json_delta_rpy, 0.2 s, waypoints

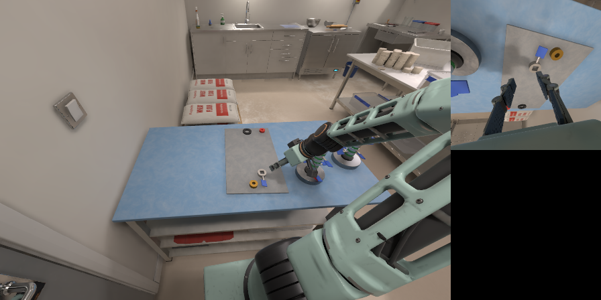R 435 -180 118, 42 17 -89, -37 93 0, 53. Base. Camera 1 123 680, 70 -10 -71, -15 -99 0

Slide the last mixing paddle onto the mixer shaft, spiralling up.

{"arm": {"position": {"x": 12.0, "y": 26.9, "z": -27.2}, "rotation": {"roll": -0.6, "pitch": 1.1, "yaw": 5.9}}, "base": {"forward": -0.1, "left": -0.2, "turn_left": 0.0}}
